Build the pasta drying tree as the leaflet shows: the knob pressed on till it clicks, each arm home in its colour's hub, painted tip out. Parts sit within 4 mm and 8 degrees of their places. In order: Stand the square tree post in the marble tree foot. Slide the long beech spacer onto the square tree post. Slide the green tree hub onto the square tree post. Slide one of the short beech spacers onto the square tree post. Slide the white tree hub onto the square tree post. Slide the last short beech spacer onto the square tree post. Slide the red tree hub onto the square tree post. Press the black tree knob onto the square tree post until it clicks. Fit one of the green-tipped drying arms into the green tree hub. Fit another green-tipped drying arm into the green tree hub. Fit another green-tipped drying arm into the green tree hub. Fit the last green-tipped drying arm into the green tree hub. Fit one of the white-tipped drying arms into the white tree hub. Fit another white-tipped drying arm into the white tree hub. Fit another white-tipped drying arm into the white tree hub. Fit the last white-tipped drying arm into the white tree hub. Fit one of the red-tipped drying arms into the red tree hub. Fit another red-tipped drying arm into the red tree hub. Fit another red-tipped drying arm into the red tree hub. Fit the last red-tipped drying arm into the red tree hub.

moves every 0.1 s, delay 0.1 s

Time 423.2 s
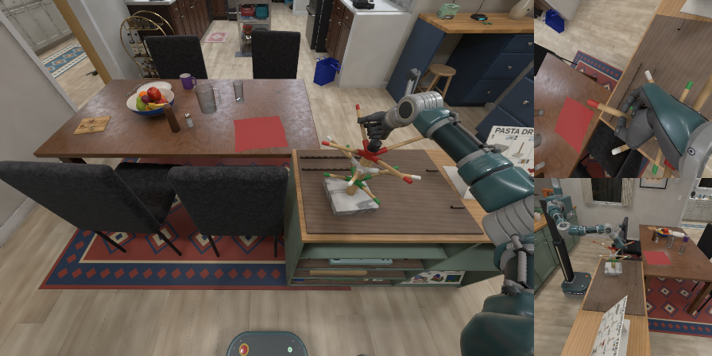C549 R580607403434553553573560532001t518534606i519556608m507545565r490543557l478541552e604572285 E500550

hold
hold
R499499498
Rt500503499r500500501
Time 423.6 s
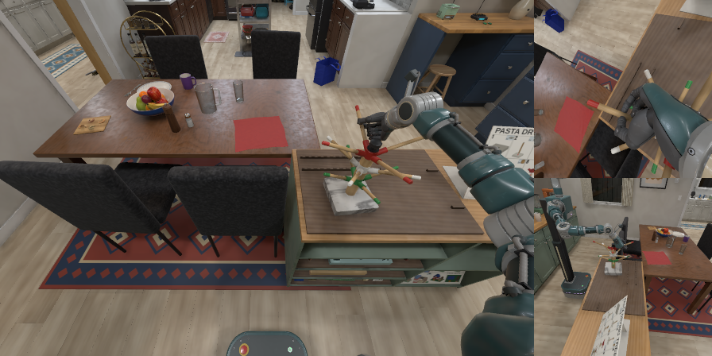C549 R580607402434553553573560532001t518534606i519556608m507545565r490543557l478541552e604573285 E500550

Rt500501500i500499500r500500501
Rt500499500i500501500r500500499
Rt500499500r500500499
Rt500498500i500502499
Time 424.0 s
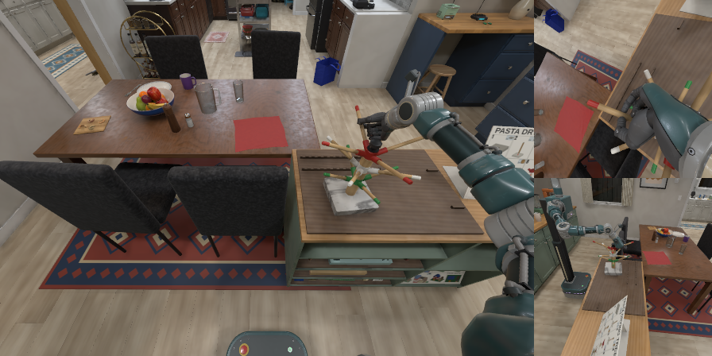C549 R580607402434553553573560532003t518533607i519557609m507545565r490543557l478541552e604573285 E500550

Rt500497500i500502500
Rt500494500i499507500m500500501r500500501l500500501
Ri499507499m500499505r500498503
Rt500498500i499506499m499499507r500497504l501498506
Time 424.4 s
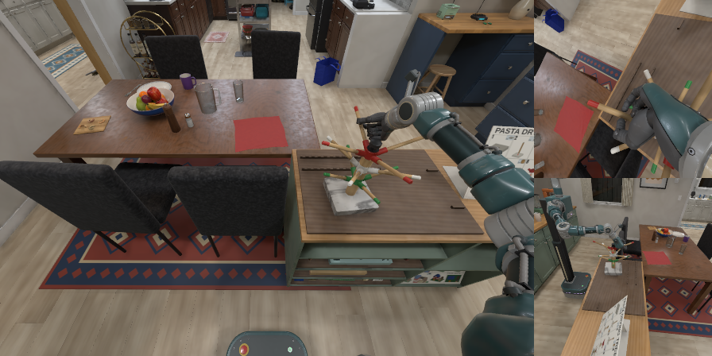C549 R580607402434553553573560532010t518529607i518562609m507545566r490543557l478541552e604573285 E500550

Rt499500500r500497504
R500497499i500501500m500500504r500498503l500500503
R509488499r500500502l500500502
R519476501m500500502r500500502l500500502
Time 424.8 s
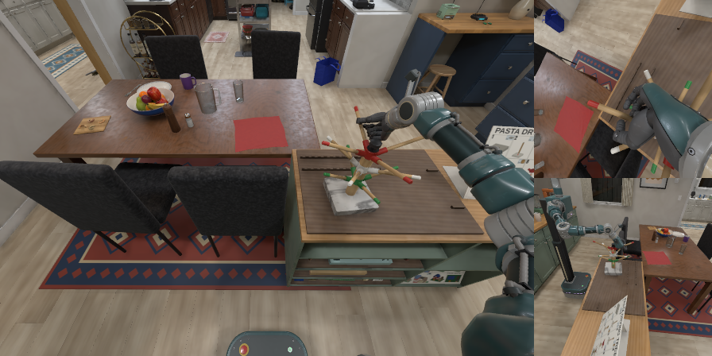C549 R580607402434553553573560532012t517528607i518566608m506543573r490539562l478540557e604573285 E500550

R529466510r500500502
R531462519r500500502
R526467522
R519474519r500501501
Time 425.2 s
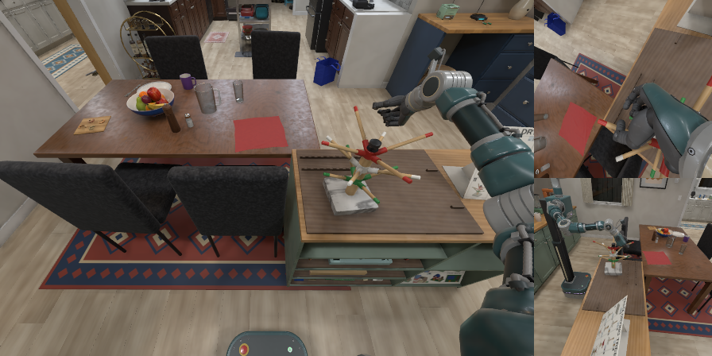C549 R592594408433553553573560533012t517528607i518566608m506543574r490539565l478539559e602568289 E500550

R510485510r500501501
hold
hold
hold
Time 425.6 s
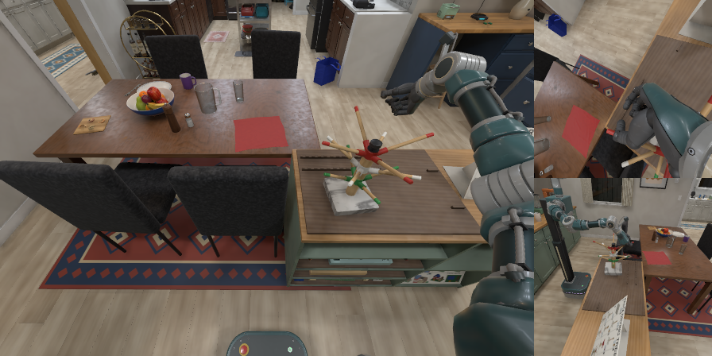C549 R596589412433553552573560533012t517528607i518566608m506543574r490540566l478539559e597563295 E500550

hold
hold
hold
hold
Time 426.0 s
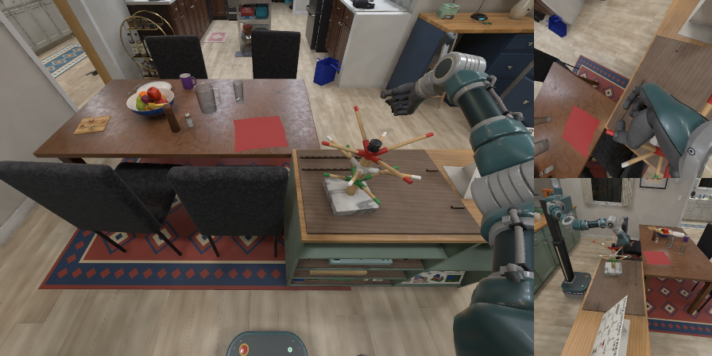C549 R596589412434553553573560532012t517528607i518566608m506543574r490540566l478539559e597563295 E500550

hold
hold
hold
hold
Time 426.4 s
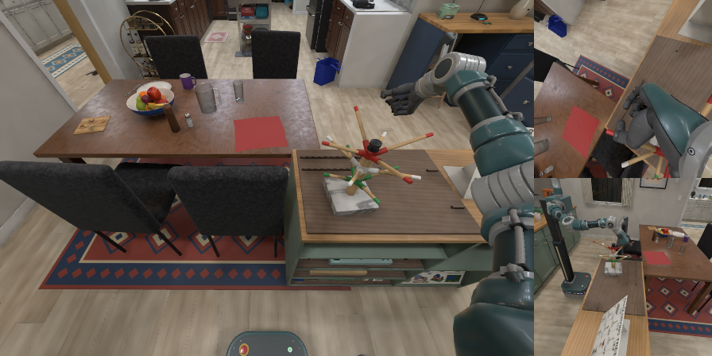C549 R596589412434553553573560532012t517528607i518566608m506543574r490540566l478539559e597563295 E500550

done
